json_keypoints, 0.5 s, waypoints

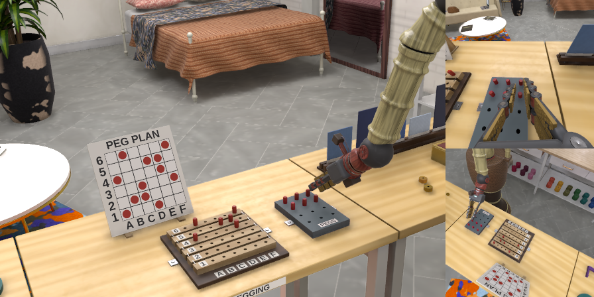R 594 169 80, 75 -5 -66, -6 -100 0, 18. Camera -404 1189 851, 75 -52 -41, -59 -81 -5
{"arm": {"points": [503.9, 174.9, 159.0, 595.6, 188.2, 80.4, 593.1, 150.3, 80.3]}}

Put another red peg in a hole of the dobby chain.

{"arm": {"points": [504.7, 175.0, 132.3, 596.3, 188.3, 53.6, 593.9, 150.4, 53.6]}}
